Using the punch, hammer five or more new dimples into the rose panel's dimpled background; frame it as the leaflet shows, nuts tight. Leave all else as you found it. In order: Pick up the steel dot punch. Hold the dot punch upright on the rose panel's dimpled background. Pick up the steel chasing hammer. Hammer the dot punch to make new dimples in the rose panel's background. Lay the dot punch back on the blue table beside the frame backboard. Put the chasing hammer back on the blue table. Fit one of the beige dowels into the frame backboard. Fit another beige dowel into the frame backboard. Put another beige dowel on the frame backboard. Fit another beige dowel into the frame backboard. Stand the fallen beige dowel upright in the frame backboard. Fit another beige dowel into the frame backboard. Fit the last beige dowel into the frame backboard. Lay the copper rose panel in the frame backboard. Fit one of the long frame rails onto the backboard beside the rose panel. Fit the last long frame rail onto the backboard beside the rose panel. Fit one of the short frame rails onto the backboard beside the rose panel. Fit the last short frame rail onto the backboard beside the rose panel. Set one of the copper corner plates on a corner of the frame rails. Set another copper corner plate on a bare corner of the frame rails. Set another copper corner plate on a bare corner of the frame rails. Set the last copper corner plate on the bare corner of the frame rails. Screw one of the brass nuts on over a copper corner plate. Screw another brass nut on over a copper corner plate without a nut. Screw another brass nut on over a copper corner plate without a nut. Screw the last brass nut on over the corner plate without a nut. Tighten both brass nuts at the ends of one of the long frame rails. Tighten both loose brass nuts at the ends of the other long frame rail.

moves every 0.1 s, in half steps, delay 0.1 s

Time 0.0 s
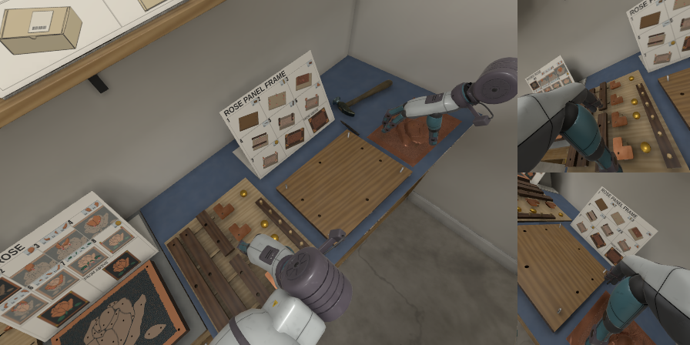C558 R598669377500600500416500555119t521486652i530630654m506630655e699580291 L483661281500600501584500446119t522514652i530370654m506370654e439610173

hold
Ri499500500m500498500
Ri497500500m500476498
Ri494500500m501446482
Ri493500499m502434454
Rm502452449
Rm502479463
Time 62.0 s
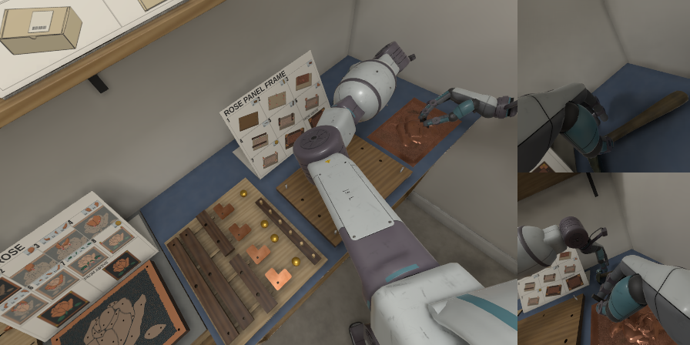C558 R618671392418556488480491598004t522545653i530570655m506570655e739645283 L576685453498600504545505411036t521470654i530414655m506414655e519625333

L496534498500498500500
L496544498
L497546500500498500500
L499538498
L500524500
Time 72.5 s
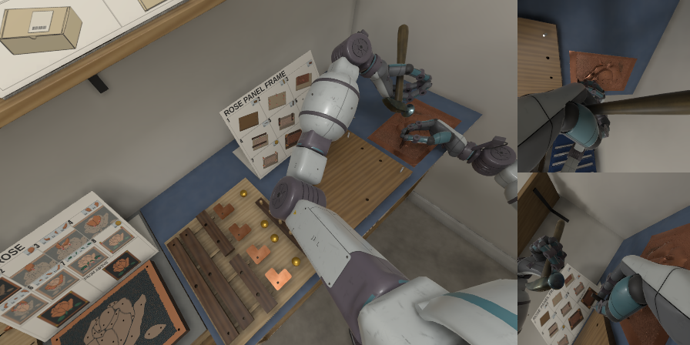C558 R605683385400500503503504600004t523546653i530570655m506570654e707681254 L606636398598495481496400507000t525443648i531430653m506434650e502649314

R512504489 Lt501480491i498520492m500504499
R507510492
R500506497t499515495 L500574497
L502710499t503479490i501522491m500504499
L500664500t503478489
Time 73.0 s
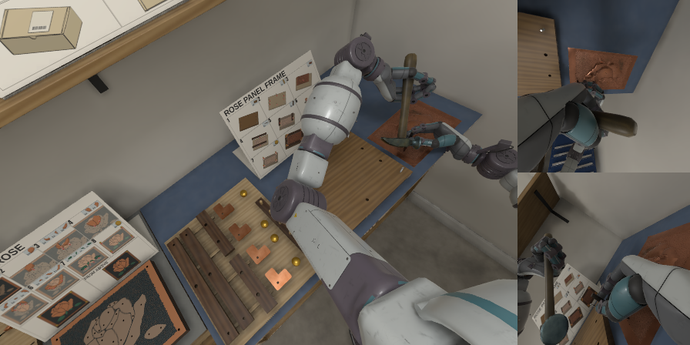C558 R607683384400500503503504600004t523546653i530570655m506570655e706681251 L607648398598495481496400506000t523443649i528430654m506435650e504656308

L498416501e488472521
R502494496 L506284495m500504499e476424552
R506488488 L516370474498500507500t503480490
R509494486 L517476473t503479490
R512498486
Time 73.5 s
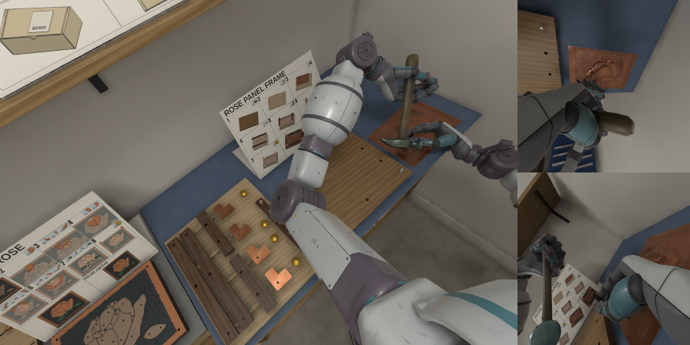C558 R608682382400500503503504600004t523546653i530570655m506570655e708680250 L609636395598495481497400507000t523442648i533432654m506435651e502650312

R511504487 Lm501504498
R505510494t498515495i500490496 Li496521491
R500506497 L500576497
L502712499497500502500t504479490m500505498
R500504500 L500666497
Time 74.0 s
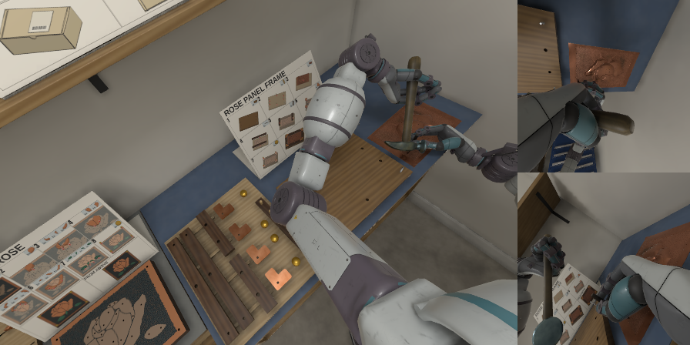C558 R610684380400500503503504600004t522546653i530570655m506570655e707681247 L609648395598495481496400507000t521442649i528431654m507435651e504657307

L500416500t506478489
R502494499 L505286496t504478489i501523489e480426554
R506488491 L517368475i501523490e488452534
R509490486 L518476474
R512492486 Lt505478489
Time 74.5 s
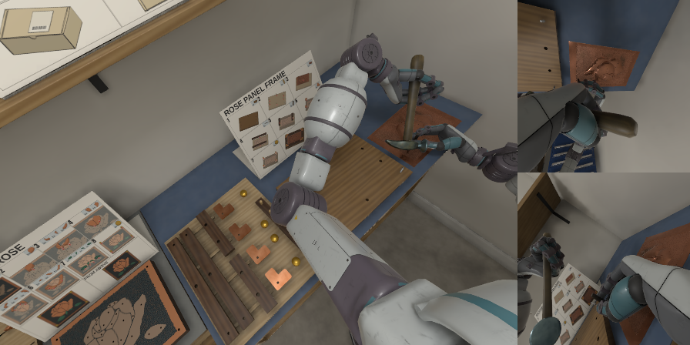C558 R610683379400500503503504600004t522546653i530570655m506570655e709680246 L612636392598496482497400507000t521442649i528431654m507436651e502652311

R512496489 L501498502
hold
hold
hold
hold
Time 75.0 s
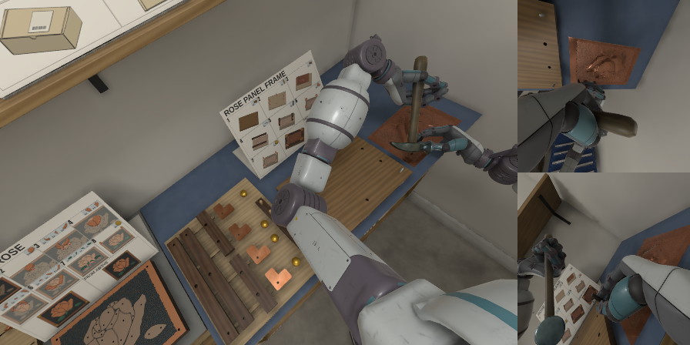C558 R612682377400500503503504600004t522546653i530570655m506570655e710679244 L612636392598495481496400507000t521442649i529431654m507436651e502652311

L481506511497500502500
L464514522
L454518526
L458518523
L458518523497498502500
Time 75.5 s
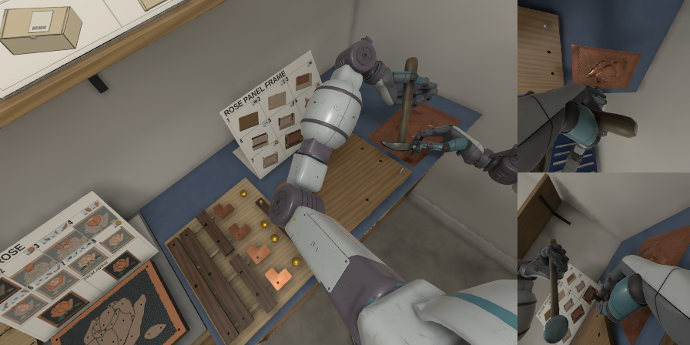C558 R612682378400500503503504600004t522546653i530570655m506570655e710679244 L604639396598495481496400507000t521442649i529431654m507436651e499651311

L458516523
L458516523
L459516525
L459518525
L459518525497498502500
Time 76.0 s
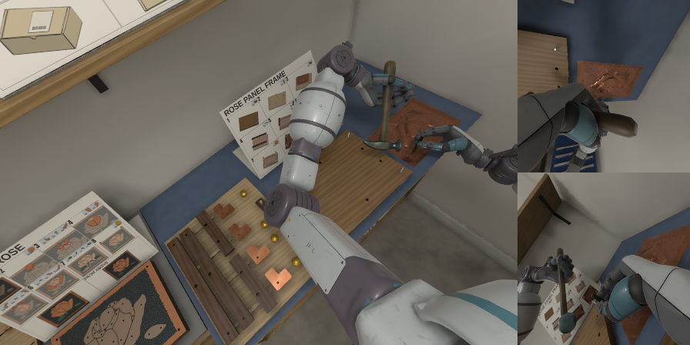C558 R612682377400500503503504600004t522546653i530570655m506570655e710679244 L593644403598494482496400508000t521442649i529431654m507435651e497649311

L458516523
L458516523
L459518525
L461522524
L465524520
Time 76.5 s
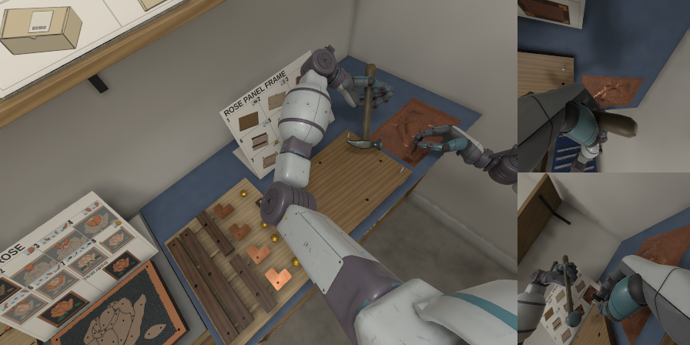C558 R612682377400500503503504600004t522546653i530570655m506570655e710679244 L582650410598494483496400508000t521442649i529431654m507436651e495647312

L470528517498498501500
L478530511
L486530508
L494530505
L498532501
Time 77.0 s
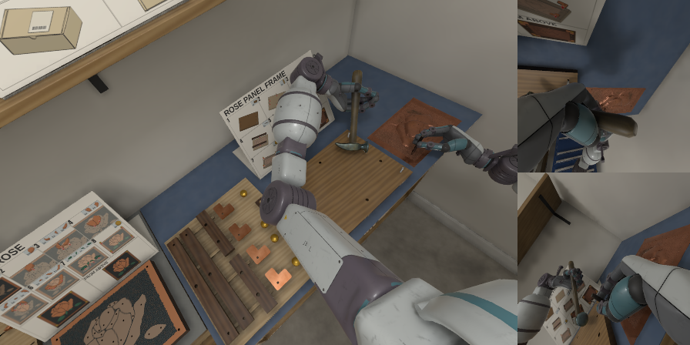C558 R612682377400500503503504600004t522546653i530570655m506570655e710679244 L575658413598494483495400507000t521442649i529431654m507436651e496647312

L502528499
Rt500515495m500493497 L500518497500500503500
L498500487511502505500
L495486476524502505500
L492478471531502505500e460516462
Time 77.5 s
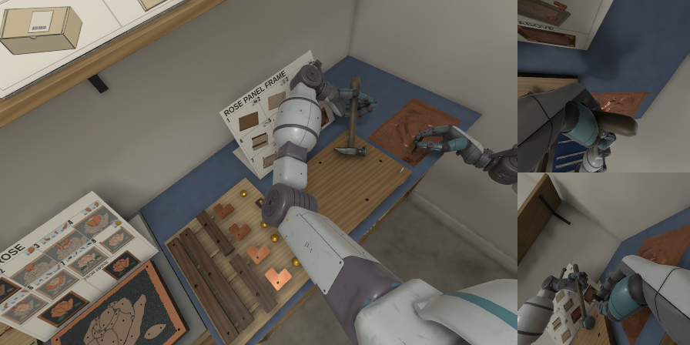C558 R612682378400500503503504600004t522546653i530570655m506570655e710679244 L575662412598496482496400501000t521442649i529431654m507436651e493650308

L490480470532504504500e460516460
R500500500 L492482471532504504500e463516460
L492486471532504504500e468518459
L490486473534504500500e469518458
L490486473534504500500
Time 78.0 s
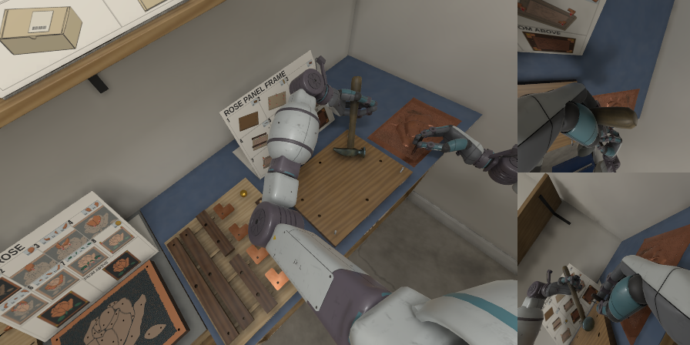C558 R612682378400500503503504600004t522546653i530570655m506570655e709679244 L573658404598506479499405469000t521441649i529431654m506436651e484655297

L490486470533504501500
L490486470533504501500
L490488470533502501500
L492492469534502502500
L494490468534504502500t503484492i500519492m500502499
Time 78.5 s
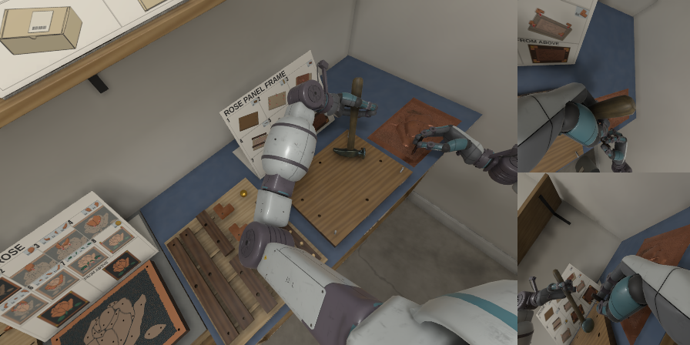C558 R612682378400500503503504600004t522546653i530570655m506570655e709679244 L570655396597514479499419441000t521441649i529431654m506436651e477660285

L494490468533504501500t502491496i501514495m499500501
L494492468533504501500t501498499i501509497m499497502
L492494466533504501500t500505501i500503499m499496502
L494494468533504501500t499509502i499499500m500494502
L495498466533504501500t499508502m500496502
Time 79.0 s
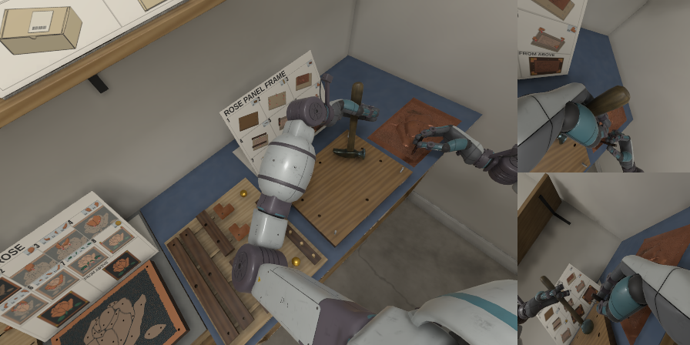C558 R612682377400500503503504600004t522546653i530570655m506570655e709679244 L568653387596523481498442418000t521445650i531432655m505433653e472664273

L494498465533504501500t499508502i500500501m500501501
L494498465533502501500t500504502i500503501m500504501
L494500468533502501500m500505500
L494500468533504501500
L495502466534506502500t501501500
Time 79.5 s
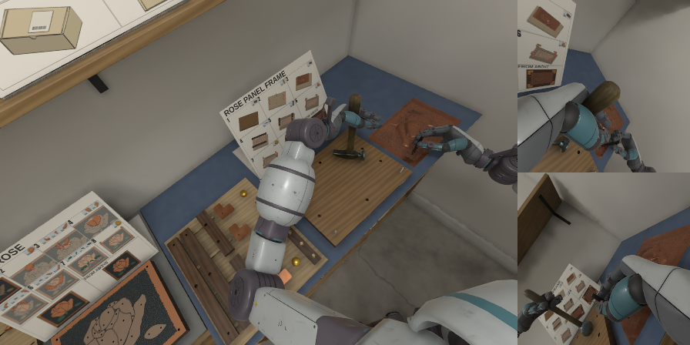C558 R612682377400500503503504600004t522546653i530570655m506570655e709679244 L566653378595530487496471404000t520454652i531434656m505434655e470669258

L494504465534504502500t502490496i499509496m501504498
L492504466531504502500t503477491i498518492m501508496
L496504478520504500500t504468486i498523488m501511494
Lt503478491i499516493m500506497
Lt503486494i500511495m500503499
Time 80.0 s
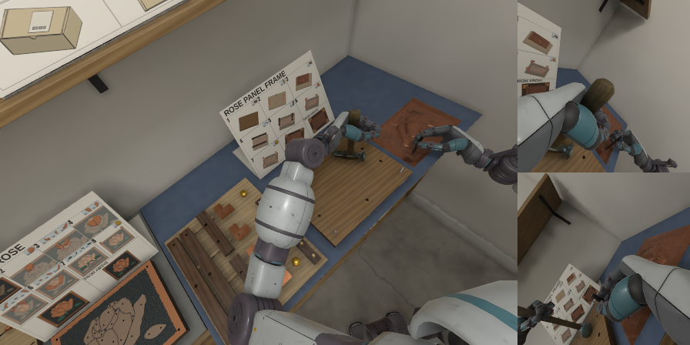C558 R612682377400500503503504600004t522546653i530570655m506570655e709679244 L565654370593535492493496400000t520448651i530438654m506440652e470672249

L501500502500500500500t502494497i500506497m500501500
L499502496504500499500t501501500i501502499m500498501
L497504490510502500500t500506501i501498501m500497501
L499506491508502501500
hold
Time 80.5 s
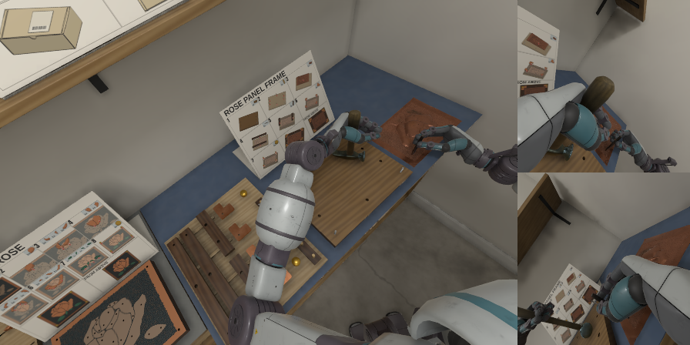C558 R612682377400500503503504600004t522546653i530570655m506570655e709679244 L565654369593535493492500400000t520452651i531436655m506437654e470673246

Lt502488496i499510496m500504498
Lt504474490i498518492m501508496
Lt500506502i499497501m500498501
Lt500506503
L499500496503502500500t500505502
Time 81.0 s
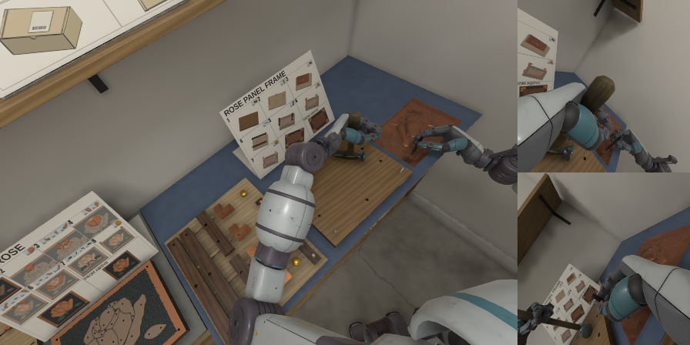C558 R612682377400500503503504600004t522546653i530570655m506570655e709679244 L565655369593536493492500400000t521451651i532437654m506438653e470673246

L497504482509510506500t500500501m500499501
L495510469514520509500t500498500
L493512463517524513500t500498500
L490512463518524514500t500497501i500501500
L491512464521526515500t501492497i499508497m500504498
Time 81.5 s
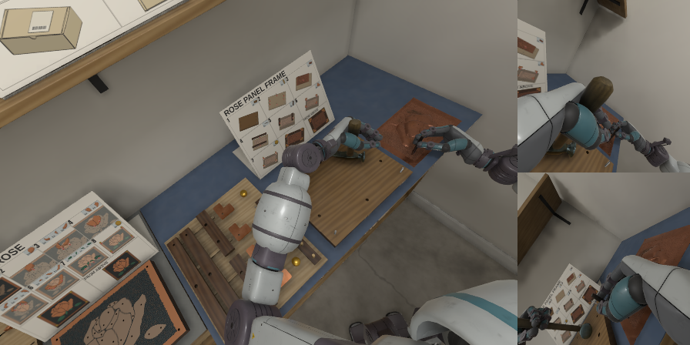C558 R612682377400500503503504600004t522546653i530570655m506570655e709679244 L563657362588544484478510403000t521452653i530434655m506436655e466670245

L491514464519526513500t503479491i499517493m501508496
L491516467518526514500t505468484i498524488m501512494
L489516468518526514500t504475489i499517492m501507496
L488516469518526514500t503484493i499513494m500505498
L488516469518524514500t501492496i498507497m500502499
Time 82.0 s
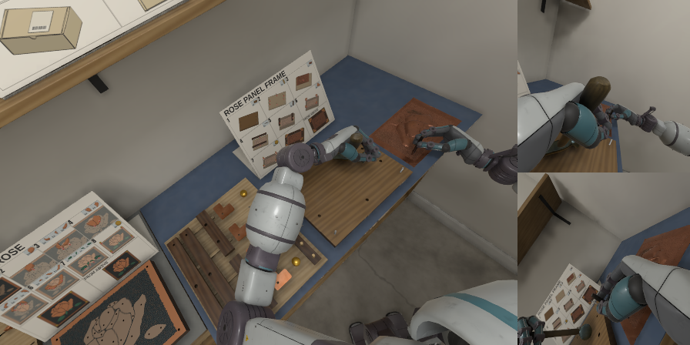C558 R612682377400500503503504600004t522546653i530570655m506570655e709679244 L560662352577559474454523414000t521447651i534439654m506440653e463668244

L489516471518524514500t500499499i496500500m499498500
L488518474519526516500t500504501i498498501m499498501
L488518474518526514500i499497501m500497502
L488518474518524514500m500498501
L488518477518524514500
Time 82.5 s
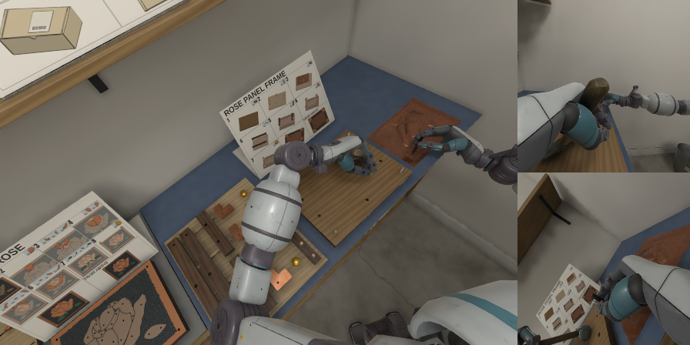C558 R612682378400500503503504600004t522546653i530570655m506570655e709679244 L556667345561573470432529432000t520451652i531436655m505437654e460665245

L489518478518526514500t502489496i499509497m500505498
L489518478518526514500t503476490i499518492m501510496
L490518480518524514500t504470485i498522489m501511494
L490518480518524514500t503478490i496515493m501507496
L490520480519526516500t502489495i496506497m501504498
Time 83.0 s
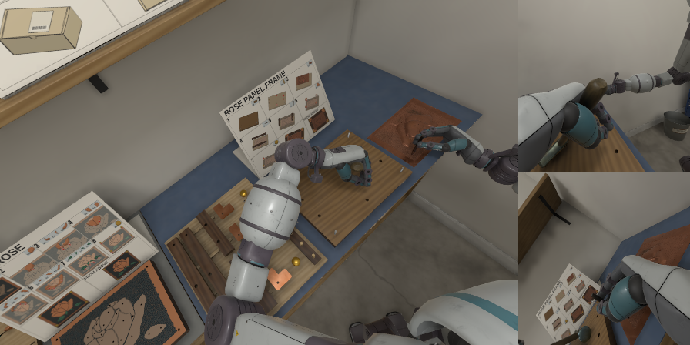C558 R612682378400500503503504600004t522546653i530570655m506570655e709679244 L553673339544586472415529455000t519444649i533442653m505440653e458662247

L493520483519526516500t502496498i499503499m501502499
L495522484518524514500t500503501i497496501m500498500
L495524484516524515500t500508502i499495502m499498501
L494522485518524514500t502496498i498505498m500503499
L495524486518526514500t504482492i498515493m501508496
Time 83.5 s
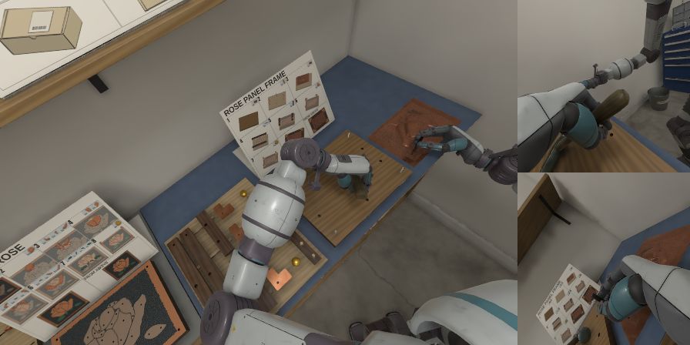C558 R612682377400500503503504600004t522546653i530570655m506570655e709679244 L550680334525595480404521481000t519447650i533437655m505437654e457660250

L497526485518526514500t505473487i497521489m501511494
L498526487519524516500t505474488i495518491
L497528490519524516500t505477490i495514493m502509495
L497528490518524514500t508478490i500518491
L499526491517522513500t510478490i501520490
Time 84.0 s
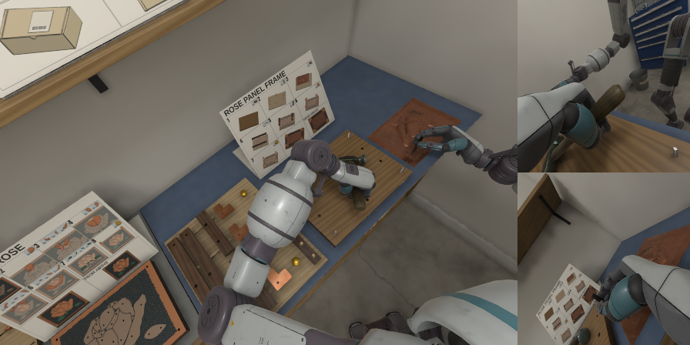C558 R612682377400500503503504600004t522546653i530570655m506570655e709679244 L548687331509599494401509507000t515443648i527440653m504438654e456659251

L498516494510514507500
Lm502512494
Lt509478490
hold
hold
Rt500514495i499491497m501492496 L502502499t504489496i499510496m502506497
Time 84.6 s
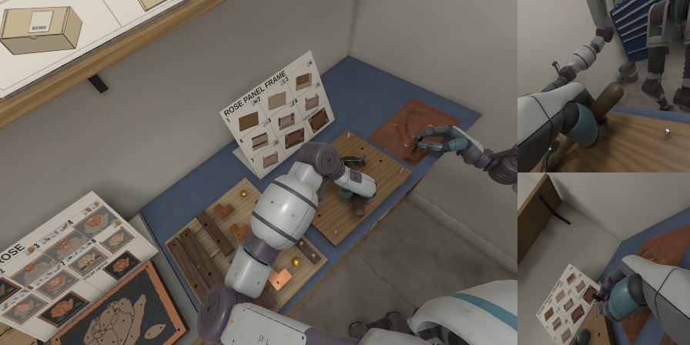C558 R612682377400500503503504600004t522546653i530570655m506570655e709679244 L548690331504600499401504515000t517442648i530441653m504438654e456659251

Lt500500499i500501500m500501500
L500502500t500501500i500500499m500500499
Li500500499m500500499
Lt500501500m500499499
Li500499500m500499500
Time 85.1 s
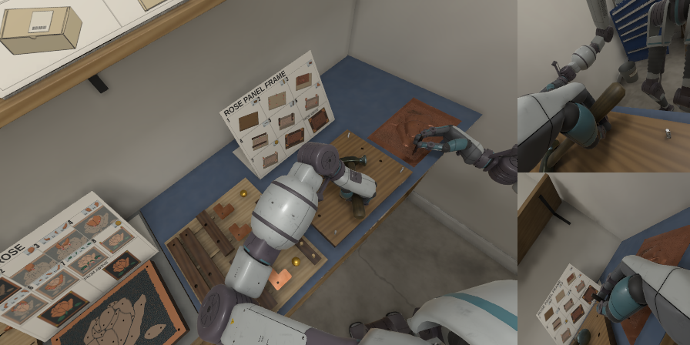C558 R612682377400500503503504600004t522546653i529570655m506570654e709679244 L548691330504600499401504515000t517442648i530438653m504436654e456659251

Lt501507501i500495500m500496500
Lt502517503i500486501m499491500
Lt504523505m501491500
Lt506522505i500490501
Lt505515504m502498501
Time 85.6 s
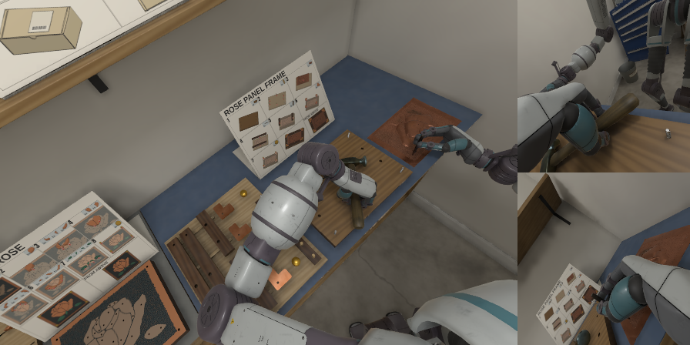C558 R612682377400500503503504600004t522546653i529570655m506570654e709679244 L548691330504600499401504515018t520464652i530425654m504426654e456659251

Lt502497501i499502500m502503500
Lt501482497i499509498m501506498
Lt501471492i499514495m501509496
L500500500501500502500t501472492i500515495m501510496
Rm500494497 Lt501480495i500511497m501507497
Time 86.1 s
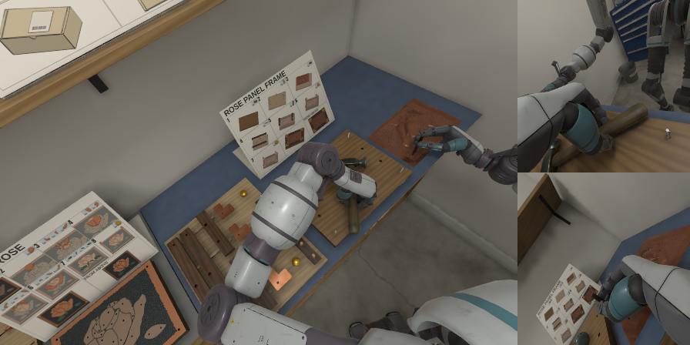C558 R612682377400500503503504600004t522546653i529570655m506570654e709679244 L548691330503600500401503515022t522467654i530424655m506425655e456659251

Lt500494499i500503499m500502499
Lt500501500i500499500m499499500
Lt500501500
Lt500501500i500499500m500499500
Lt500501500i500499500m500499500
Lt500503500i500497500m500497500
hold
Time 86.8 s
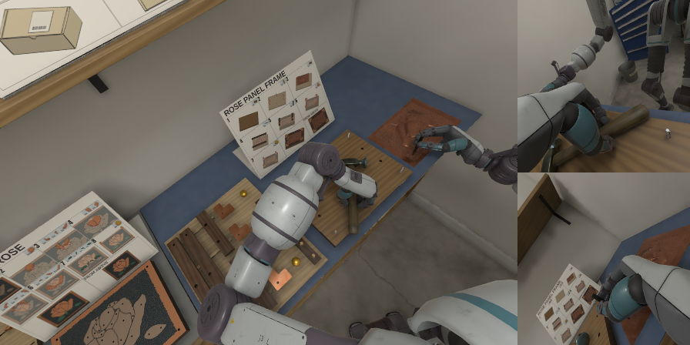C558 R612682377400500503503504600004t522546653i529570655m506570654e709679244 L548691331503600500401503515029t522471654i530421655m505422656e456659251

Lt500500499m500497500
Lt499496499m501498499
Li500498500m501497499
Li500497500m500497499
hold
Lt500501500i500496500m500496500
hold
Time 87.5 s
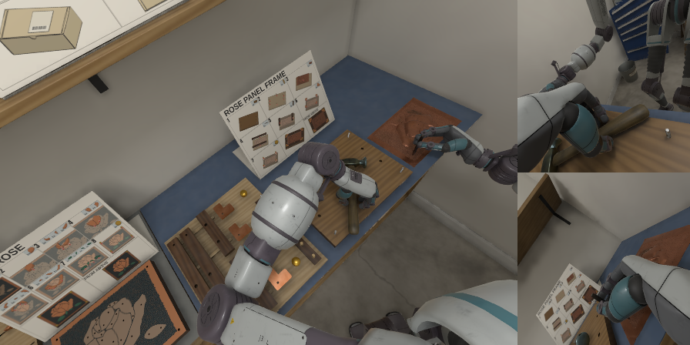C558 R612682377400500503503504600004t522546653i529570655m506570654e709679244 L548691331503600500401503515031t522469653i530417655m505417654e456659251

hold
hold
Lt500503500i500497500m500498500
hold
Lm500498500
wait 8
L503498520t500498500i500502500m500502500
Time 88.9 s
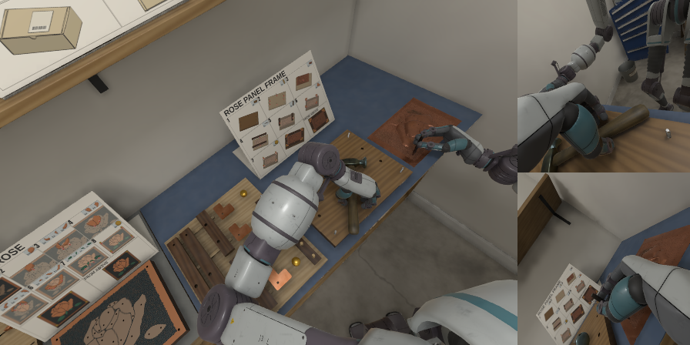C558 R612682377400500503503504600004t522546653i529570655m506570654e709679244 L548691331503600500401503515040t521472653i530412655m506412655e456659251

L505498541
L507498550500502500500
L506498552
L505498551
L505498548500500500500
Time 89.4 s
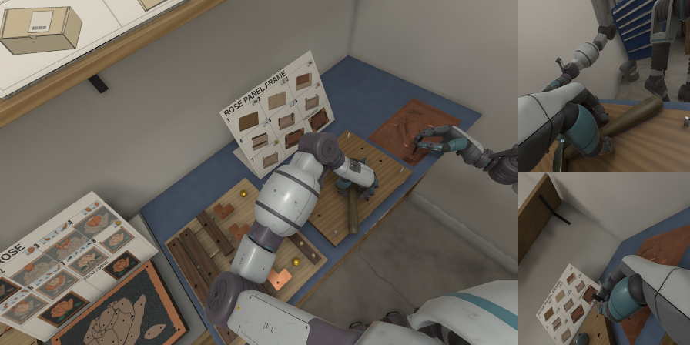C558 R612682378400500503503504600004t522546653i529570655m506570654e710679244 L549690342503600499401503516036t522470653i530413655m506414655e461660262

L505498548
L505498548
L505502541
L504508529
L501512514
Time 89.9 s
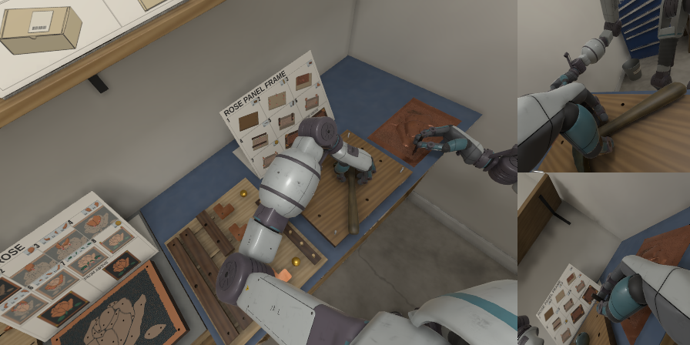C558 R612682378400500503503504600004t522546653i529570655m506570654e710679244 L550690354504600499401504516036t522470653i530414655m506414655e466660271

L501512504
L500510500
hold
hold
hold
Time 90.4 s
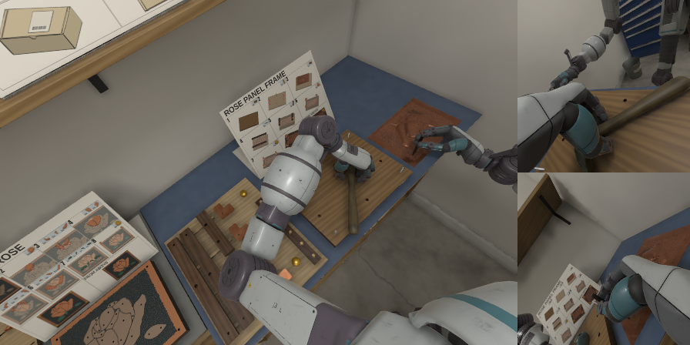C558 R612682377400500503503504600004t522546653i529570655m506570654e709679244 L550692355503600500401503516036t522470653i530414655m506414655e467660272

L502502499
L502498499
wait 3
Lt500496500i500505500m500504500
Lt500495500i500506500m500505500
Lt500495500i500506500m500505500
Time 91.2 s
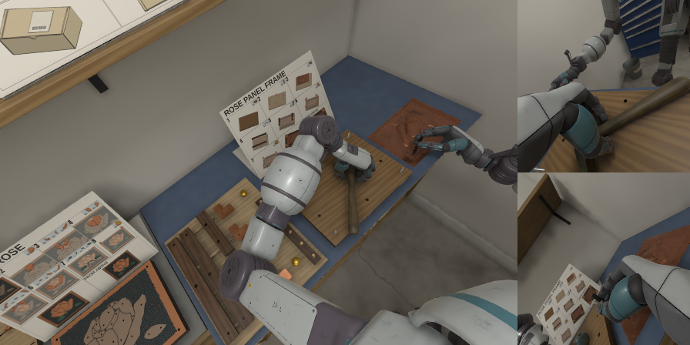C558 R612682377400500503503504600004t522546653i529570655m506570654e709679244 L551692355503600499401503516032t522468653i530416655m506416655e467660271

Lt500495500i500506500m500505500
Lt500496500i500506500m500505500
Lt500495500i500507500m500506500
Lt500500499i500503499m500501499
Lt501487496i499509497m500504498
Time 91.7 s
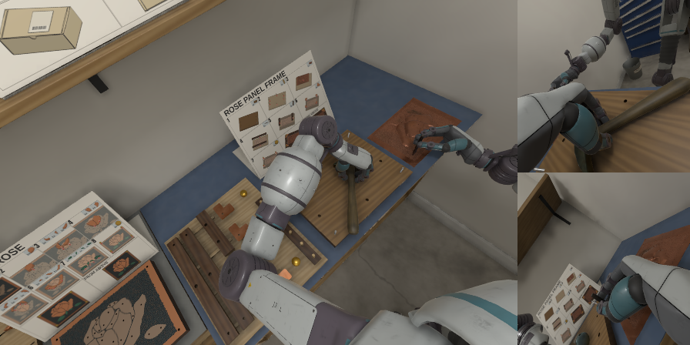C558 R612682377400500503503504600004t522546653i529570655m506570654e710679244 L551692355503600499401503516020t522464654i530424655m506422655e467660271

Rt499515495m500495498 Lt502473490i499517493m500507496
Lt504464486i499523491m501511496
Lm501511496
hold
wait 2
L501494502
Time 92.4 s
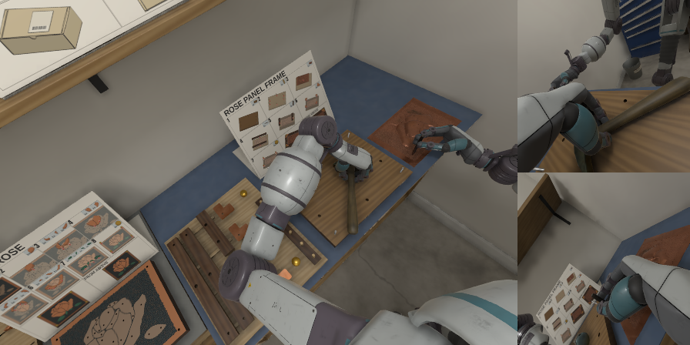C558 R612682378400500503503504600004t521546653i529570655m506570654e709679244 L551692355503600499401503516017t522461653i530425655m506423654e467660271

L501488502
L500482500
L500476500
L500468500
L500458500
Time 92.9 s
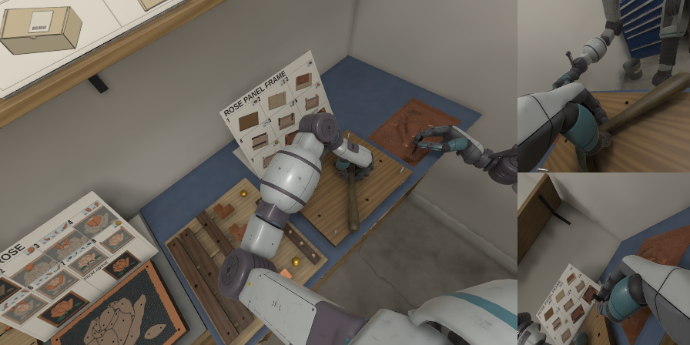C558 R612682378400500503503504600004t521546653i529570655m506570654e709679244 L551688355503600499401503516017t522461653i530425655m506423655e466659273

L500450500
L500450500
L500468500
hold
hold
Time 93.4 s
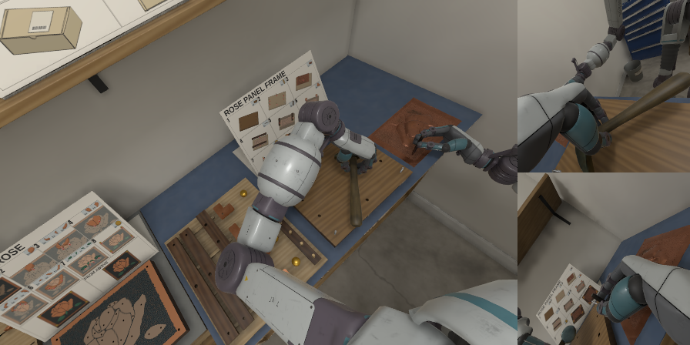C558 R612682378400500503503504600004t521546653i529570655m506570654e709679244 L551678355503600499401503516017t522461653i530425655m506423655e465656276

hold
R500478500 L507470502497498500500
R502456503500498500500 L514446509491492501500
R514448519500492500500 L525444521475476503500
R526460538500482500500 L536460528460462502500
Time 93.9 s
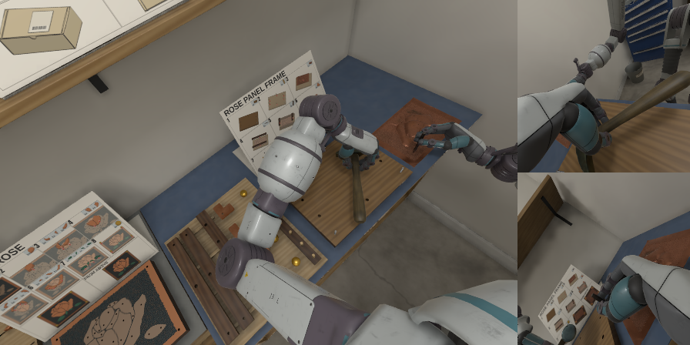C558 R612676378400500502502504600004t521546653i529570655m506570654e715676248 L553671356503600494401503511017t522461653i530425655m506423655e468654282

R535488558500474500500 L540466535452456503500
R538514566500470500500 L540466538454456504500
R527514544500480500500 L540468535454456504500
L541468532454456504500
L540470528454456504500
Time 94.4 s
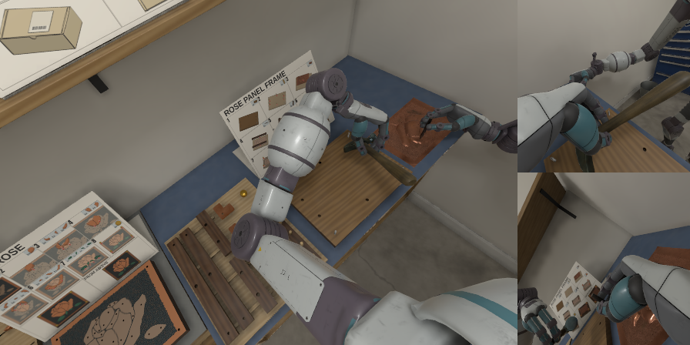C558 R620675390402500482482504598004t521546653i529570655m506570654e713676265 L564661364511587453405496470017t521461653i529425655m506423655e478652296

L540470528455456503500m500512494
L538474532455454503500
L538474532454454504500
L538474529454456504500
L539476526454456504500
